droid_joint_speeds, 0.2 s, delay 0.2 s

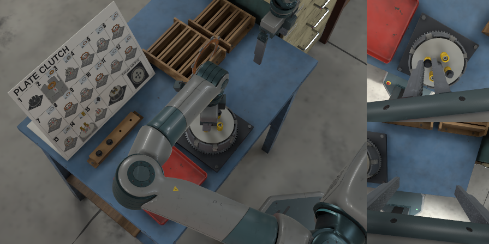R joints 116 49 -102 118 -72 89 -113, 511 -245 979, 0 0 -100, 0 -100 0, 128. L joints 104 24 -100 112 -80 81 123, 521 55 891, 0 0 -100, 60 -80 0, 18. Torso joints 592. Camera 191 574 2140, 28 -34 -90, -77 -63 0

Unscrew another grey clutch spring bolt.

[0.00, 0.00, 0.00, 0.00, 0.00, 0.00, 0.00, 0.00, -0.09, 0.02, 0.11, 0.00, -0.04, 0.10, -2.11, 0.86, 0.000]
